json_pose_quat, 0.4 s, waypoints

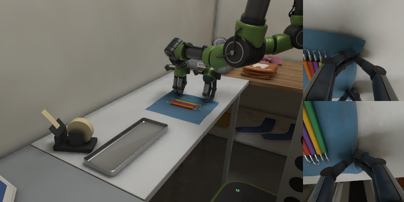R 313 22 17, 0 0 -100, 8 -100 0, 0, tips 0 -8 145, 12 8 147, -12 9 147. L 454 32 17, 0 -1 -100, 8 -100 1, 0, tips 0 8 146, 12 -7 147, -12 -8 146. Base. Camera -139 1041 470, 56 -73 -39, -79 -61 1
{"right": {"position": [0.313, 0.022, 0.017], "rotation": [0.002, -0.999, -0.038, -0.001], "gripper": 0.000, "thumb": [0.000, -0.008, 0.145], "index": [0.012, 0.008, 0.147], "middle": [-0.012, 0.009, 0.147]}, "left": {"position": [0.454, 0.032, 0.017], "rotation": [0.003, 0.999, 0.039, 0.000], "gripper": 0.000, "thumb": [0.000, 0.008, 0.146], "index": [0.012, -0.007, 0.147], "middle": [-0.012, -0.008, 0.146]}, "base": [0.000, 0.000, 0.000]}

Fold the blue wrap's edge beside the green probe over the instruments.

{"right": {"position": [0.310, 0.047, 0.052], "rotation": [0.002, -0.999, -0.038, 0.000], "thumb": [0.000, -0.002, 0.146], "index": [0.012, 0.000, 0.147], "middle": [-0.012, 0.001, 0.147]}, "left": {"position": [0.452, 0.058, 0.051], "rotation": [0.001, 0.999, 0.039, 0.000], "thumb": [0.000, 0.002, 0.146], "index": [0.012, -0.001, 0.146], "middle": [-0.012, -0.001, 0.146]}}
